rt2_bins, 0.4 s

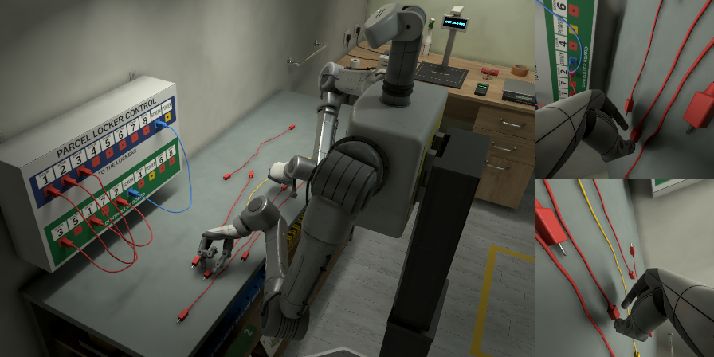R 462 -357 30, 1 -64 -77, 100 1 0, 10, tips 16 32 134, 16 69 135, 7 47 80, -11 43 71. L 464 150 31, 1 64 -76, -100 2 0, 10, tips 15 -32 134, 16 -70 135, 7 -47 80, -11 -44 71. Base. Camera -124 987 1028, 36 -75 -56, -89 -46 3

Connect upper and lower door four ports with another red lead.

0 128 128 117 128 128 128 244 128 131 129 128 125 129 128 128 128 128 128 128 128 128 118 128 128 127 247 129 124 128 129 131 128 128 128 128 128 128 128 128 128 128
